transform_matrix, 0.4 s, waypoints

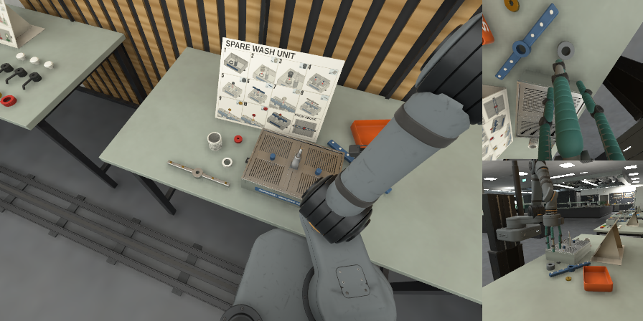R 411 -46 936, 1 0 -100, -51 -86 0, 66. Base. Camera 2 192 1580, 46 17 -87, 35 -94 0
matrix: 0.863 -0.506 0.007 0.411 -0.505 -0.863 -0.005 -0.046 0.009 0.000 -1.000 0.936; gripper: 0.066
base: 0.000 0.000 0.000

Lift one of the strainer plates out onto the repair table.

matrix: 0.863 -0.505 0.002 0.411 -0.505 -0.863 -0.002 0.074 0.002 0.001 -1.000 1.021
